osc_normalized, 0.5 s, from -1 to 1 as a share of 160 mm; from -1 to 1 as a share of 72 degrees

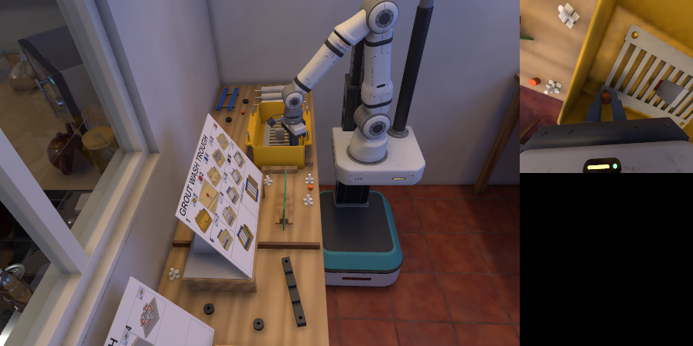R 122 -299 76, -1 1 -100, -86 -50 0, 17. Base. Camera 1245 -277 964, -73 -11 -67, -8 99 -8

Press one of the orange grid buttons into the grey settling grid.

[0.015, -0.008, -0.112, -0.003, -0.006, 0.000, 1.00, 0.000, 0.000, 0.000]
